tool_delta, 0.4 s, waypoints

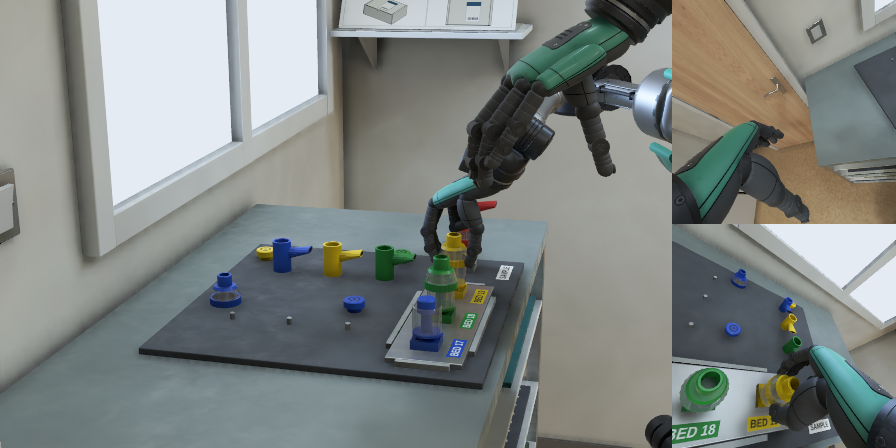R 165 474 1460, -1 100 0, -73 0 68, 40, tips 14 19 124, 24 73 125, 7 73 125, -9 41 57, -21 41 52. L 184 217 926, 1 100 0, 99 -1 11, 96, tips 15 12 123, 21 -106 124, 4 -106 125, -13 -107 122, -28 -104 102. Base. Camera 553, 0 28 96, 100 2 0

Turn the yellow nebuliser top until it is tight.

R500499500500499534506t500497500i500503500m500503500r500500500l500499501 L500500499 B500500500
